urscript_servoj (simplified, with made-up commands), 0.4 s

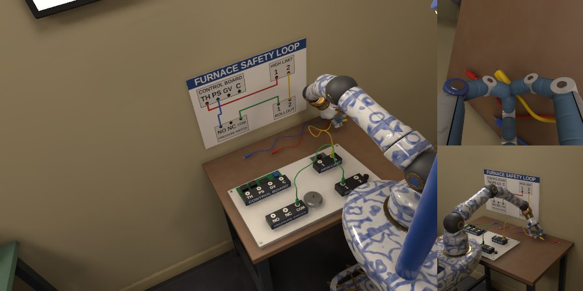R joints -6 68 -22 64 -20 55 -73, 634 -205 38, -8 -59 -80, 11 80 -60, 2, tips 0 -8 130, 9 3 132, -9 3 132. Torso joints 530. Base. Camera -289 593 947, 76 -16 -63, -35 -92 -19
servoj([-0.0986, 1.1797, -0.3778, 1.1096, -0.3562, 0.9573, -1.2767])
rq_move(252)
set_thumb([0.000, -0.008, 0.130])
set_index([0.009, 0.003, 0.132])
set_middle([-0.009, 0.003, 0.132])
set_torso([0.530])
set_base([0.000, 0.000, 0.0000])

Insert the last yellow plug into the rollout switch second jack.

servoj([-0.0995, 1.1568, -0.3763, 1.1266, -0.3565, 0.9605, -1.2842])
rq_move(255)
set_thumb([0.000, -0.002, 0.127])
set_index([-0.005, -0.003, 0.122])
set_middle([0.005, -0.003, 0.122])
set_base([0.000, 0.000, 0.0001])
